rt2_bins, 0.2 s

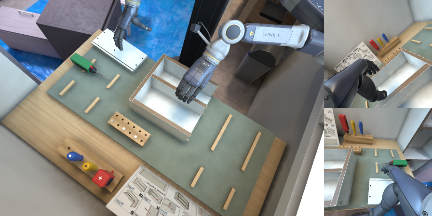R 377 -157 178, 3 46 -89, 88 -43 -19, 96, tips 15 -30 112, 21 122 114, 4 123 115, -12 123 111, -29 119 90. L 494 142 228, 17 -3 -99, -97 17 -17, 62, tips 15 -10 125, 21 -87 126, 4 -86 126, -12 -90 121, -28 -94 108. Base. Camera 830 186 840, -34 -12 -93, -51 86 7

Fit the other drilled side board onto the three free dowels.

0 129 109 121 108 121 146 0 128 130 129 128 125 129 128 127 128 128 128 128 128 128 128 128 128 128 128 128 128 150 128 123 128 128 133 128 128 134 128 128 135 128 129 137 128 128 128 128
